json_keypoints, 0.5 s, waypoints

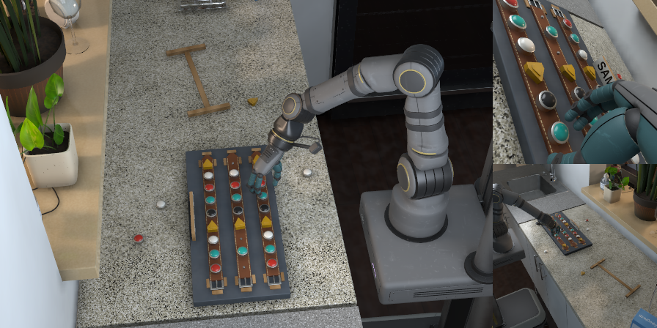R 408 -95 56, 0 0 -100, 85 53 0, 37, tips 13 15 104, 20 64 105, 5 64 105. Base. Camera 512 1194 1481, -3 -69 -72, -100 7 -3
{"arm": {"points": [408.7, -94.7, 176.1, 384.3, -109.7, 56.2, 432.6, -79.8, 56.1], "thumb": [12.9, 14.7, 104.1], "index": [20.2, 64.0, 105.4], "middle": [5.2, 64.1, 105.5]}, "base": [0.0, 0.0, 0.000]}

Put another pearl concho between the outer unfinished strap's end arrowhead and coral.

{"arm": {"points": [311.6, -168.8, 162.7, 287.2, -188.7, 42.8, 335.5, -148.6, 42.7], "thumb": [12.9, 11.7, 104.1], "index": [20.2, 67.0, 105.4], "middle": [5.2, 67.1, 105.5]}}
